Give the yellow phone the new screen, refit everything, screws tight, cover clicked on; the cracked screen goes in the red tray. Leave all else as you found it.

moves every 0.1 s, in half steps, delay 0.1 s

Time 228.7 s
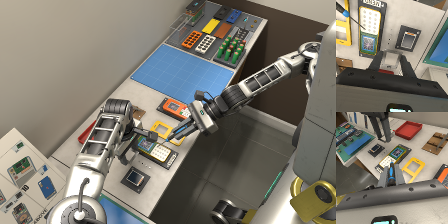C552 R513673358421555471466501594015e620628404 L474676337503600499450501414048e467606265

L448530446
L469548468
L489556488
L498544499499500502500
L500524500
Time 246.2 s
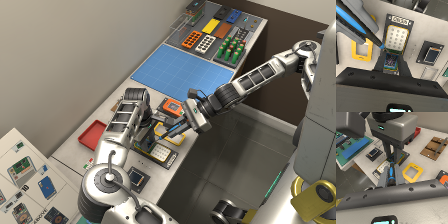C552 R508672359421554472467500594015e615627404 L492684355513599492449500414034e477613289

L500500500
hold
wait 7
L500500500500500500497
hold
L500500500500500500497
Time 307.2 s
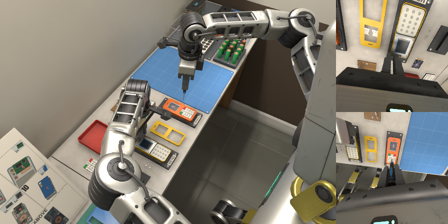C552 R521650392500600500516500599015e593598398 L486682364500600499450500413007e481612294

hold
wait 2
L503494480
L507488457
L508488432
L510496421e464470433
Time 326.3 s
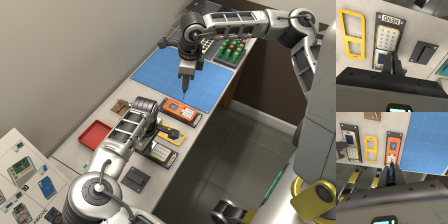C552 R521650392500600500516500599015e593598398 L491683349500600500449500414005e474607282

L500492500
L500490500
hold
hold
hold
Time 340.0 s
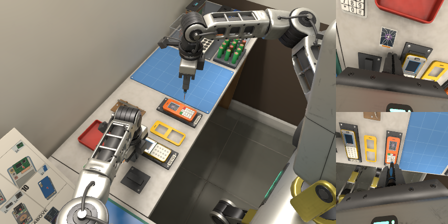C552 R522650393500600500516500599015e594597398 L480689345500600499550501587004e468620276

hold
hold
L500500500500500500505
hold
hold
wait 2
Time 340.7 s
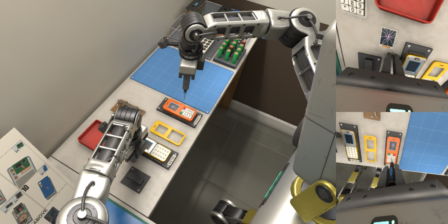C552 R522650393500600500516500599015e594597398 L480689345500600499550501587007e468620276

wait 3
L500496500
L500490500
L500484500
L500484500
L500488500
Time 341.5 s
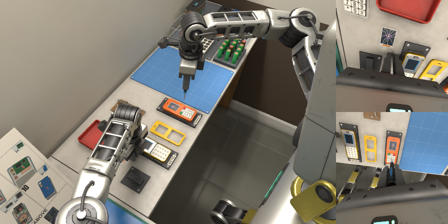C552 R522650393500600500516500599015e594597398 L480686345500600499550501587007e468619276

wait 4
L500500500
hold
hold
L500484500
L500472500
L500472500500492500500e503478500
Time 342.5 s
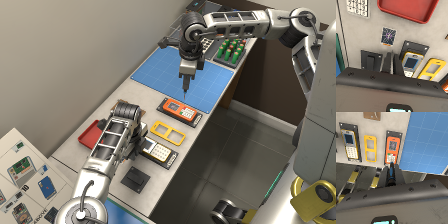C552 R522650393500600500516500599015e594597398 L480683345500600499550501587007e468617275

L500484500500480500500
L500492500500472500500
L500498500500466500500
L500500500500462500500
L500502500500462500500
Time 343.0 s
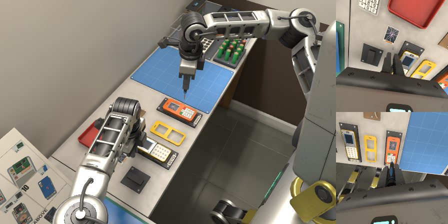C552 R522650393500600500516500599015e594598398 L480680345500600499526501597007e469615275

L500500500500462500500
L500500500500462500500
L500500500500464500500
L500500500500464500500e502490501
L500500500500462500500
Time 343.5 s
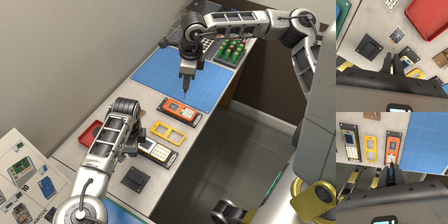C552 R522650393500600500516500599015e594598398 L480680345501600499495501600007e469614275

L500500500500462500500
L500500500500464500500
L500500500500464500500
L500500500500462500500
L500500500500462500500
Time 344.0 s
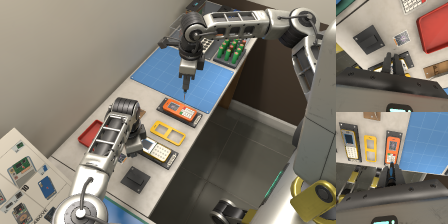C552 R522650393500600500516500599015e594598398 L480680345501600499461501592007e469614275

L500500500500462500500
L500500500500464500500
L500500500500464500500e501492498
L500500500500462500500
L502498501500462500500
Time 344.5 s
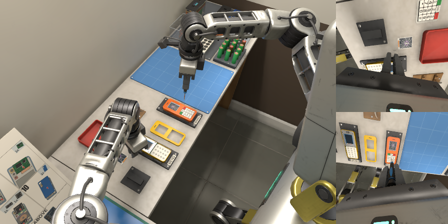C552 R522650393500600500516500599015e594598398 L480680345501600500431501573007e469613275

L500500500500464500500
L500500500500464500500
L500500500500462500500
L500500500500462500500e503488502
L500500500500464500500
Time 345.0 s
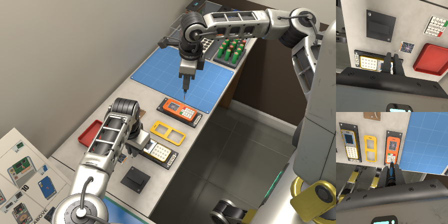C552 R522650393500600500516500599015e594598398 L480680345501600500411501545007e469612275

L500500500500464500500
L500500500500462500500
L500500500500462500500
L500500500500462500500
L498500499500462500500
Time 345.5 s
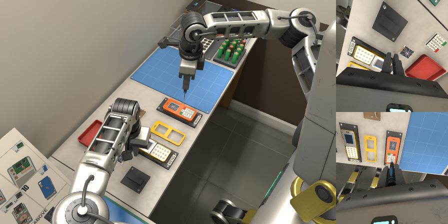C552 R522650393500600500516500599015e594598398 L480680345501600500401501512007e469611275

L498500499500464500500
L500500500500464500500
L502500501500462500500
L500500500500462500500e503490502
L500500500500464500500
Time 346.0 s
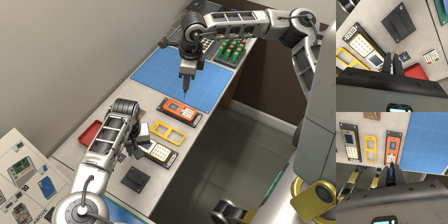C552 R522650393500600500516500599015e594598398 L480680345501600501403501477007e469610275

L500500500500464500500
L500500500500462500500
L500500500500462500500
L500500500500462500500
L500500500500464500500
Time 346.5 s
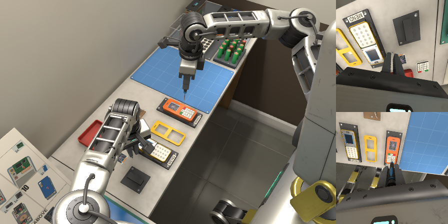C552 R522650393500600500516500599015e594598398 L480680345500600501417501445007e470609275

L500500500500464500500
L500500500500462500500e505488504
L500500500500462500500
L500500500500466500500
L500500500500470500500
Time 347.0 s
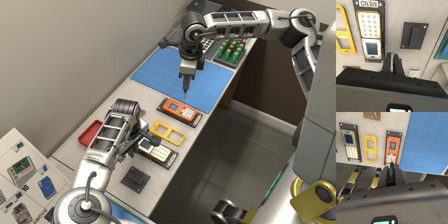C552 R522650393500600500516500599015e594598398 L480680345500600501440501420007e470607276

L500500500500482500500
hold
hold
L499502502504498511503
L496506502511496522500
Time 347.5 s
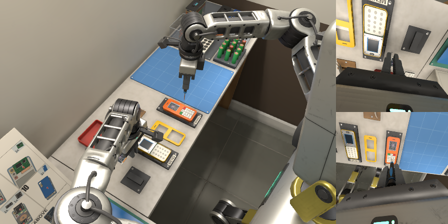C552 R522650393500600500516500599015e594598398 L480680345499600501450501414007e470606276

L496508502513496528500
L493508502515494530500
L495508503516494531500
L496506502516494531500e514476511
L496506502515494530500
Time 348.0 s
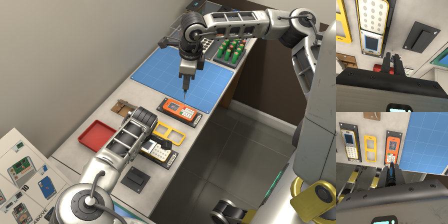C552 R522650393500600500516500599015e594598398 L478682346473595514454499411010e473601276

L496506502515494530500
L496506502515494530500
L496504502515494530500
L496504502513496526500
L499508502511498522500
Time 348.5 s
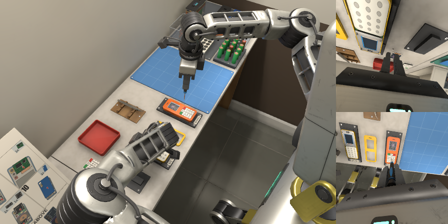C552 R522650393500600500516500599015e594598398 L477684347446580524459500409010e476599282

L497514500506498512500e511506522
L498516499
L500512500
hold
hold
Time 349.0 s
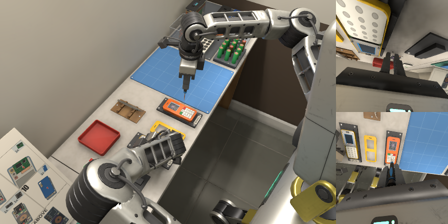C552 R522650393500600500516500599015e594598398 L477687347441577526460500408010e478600285

hold
hold
L500502500
L500506500499500502500
hold
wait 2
